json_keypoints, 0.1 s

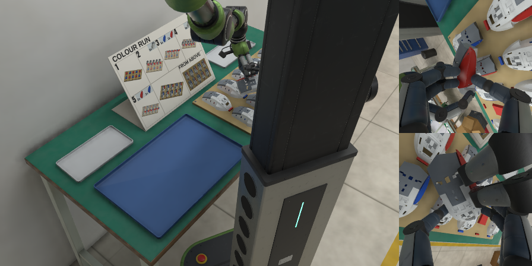R 413 -209 116, 58 -7 -81, 74 -36 56, 54, tips 0 -36 145, 12 35 146, -12 34 146. L 436 -175 127, -63 -7 -78, 77 -18 -61, 18, tips 0 18 129, 12 -17 130, -12 -17 130. Base. Camera -625 463 1050, 66 -27 -70, -38 -92 0
{"right": {"points": [342.9, -200.7, 213.3, 385.1, -196.0, 95.1, 440.1, -222.6, 136.8], "thumb": [0.0, -36.2, 144.8], "index": [11.5, 35.4, 146.3], "middle": [-11.5, 34.4, 146.0]}, "left": {"points": [511.0, -167.0, 219.8, 450.3, -178.2, 115.1, 421.3, -171.5, 138.0], "thumb": [0.0, 17.7, 128.6], "index": [11.5, -16.8, 130.0], "middle": [-11.5, -17.1, 130.1]}, "base": [0.0, 0.0, 0.000]}

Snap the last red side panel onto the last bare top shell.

{"right": {"points": [344.0, -200.6, 214.2, 392.1, -198.5, 100.4, 436.1, -220.1, 134.1], "thumb": [0.0, -7.4, 136.7], "index": [11.5, 12.1, 140.7], "middle": [-11.5, 11.5, 140.2]}, "left": {"points": [513.6, -167.6, 221.3, 451.7, -177.5, 117.4, 424.7, -171.3, 138.9], "thumb": [0.0, 16.9, 128.8], "index": [11.5, -16.1, 129.6], "middle": [-11.5, -16.9, 130.7]}}
